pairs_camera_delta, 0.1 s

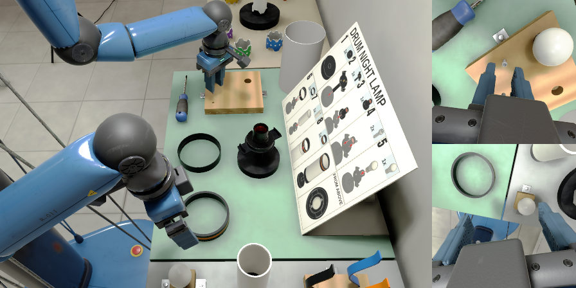R -64 123 610, 21 55 81, 37 72 -59, 94. L -5 -174 1018, -3 56 83, 70 -58 42, 26. Base. Camera 1554, -5 -62 -78

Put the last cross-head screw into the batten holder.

R: position x=+0 y=+0 z=+0 | L: position x=+0 y=+4 z=+5 rotation rx=+0.0 ry=+0.1 rz=+0.1
